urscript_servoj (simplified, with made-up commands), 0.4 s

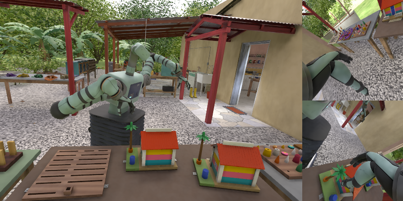R joints -24 65 68 137 155 -105 3, 267 -351 973, 4 5 -100, 50 86 6, 51, tips 13 8 105, 20 71 105, 5 71 105. L joints 41 137 -24 129 119 -45 49, 435 354 1019, 0 0 -100, -100 0 0, 81, tips 13 10 103, 18 -89 104, 3 -90 105. Torso joints 156. Base. Camera 679 -1042 1280, -35 90 -27, 92 38 6
right: servoj([-0.4269, 1.1322, 1.1822, 2.3953, 2.7062, -1.8371, 0.0493])
right: rq_move(94)
right: set_thumb([0.013, 0.008, 0.105])
right: set_index([0.020, 0.071, 0.105])
right: set_middle([0.005, 0.071, 0.105])
left: servoj([0.7160, 2.3946, -0.4195, 2.2589, 2.0840, -0.7892, 0.8585])
left: rq_move(0)
left: set_thumb([0.013, 0.010, 0.103])
left: set_index([0.018, -0.089, 0.104])
left: set_middle([0.003, -0.090, 0.105])
set_torso([0.156])
set_base([0.000, 0.000, 0.0000])

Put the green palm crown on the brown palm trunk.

right: servoj([-0.6279, 0.9185, 1.4005, 2.3808, 2.7471, -1.9727, 0.0745])
right: rq_move(65)
right: set_thumb([0.013, 0.003, 0.104])
right: set_index([0.020, 0.075, 0.105])
right: set_middle([0.005, 0.075, 0.105])
left: servoj([0.7110, 2.3922, -0.4157, 2.2570, 2.0815, -0.7898, 0.8604])
set_base([0.000, 0.000, 0.0002])
